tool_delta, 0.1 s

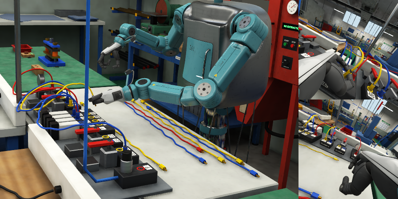R -168 482 2160, 8 97 -25, -95 0 -30, 16, tips 17 25 106, 17 69 108, 7 43 75. L -207 528 1776, -82 37 43, 46 1 89, 2, tips 18 -34 106, 19 -57 107, 7 -45 63. Base. Camera 633, 2 28 96, 100 -6 0

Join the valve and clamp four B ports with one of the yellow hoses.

R500500500500500500501t500500500m500500500 L495478517500501500498t501491495i501509496m500501501 B500500500
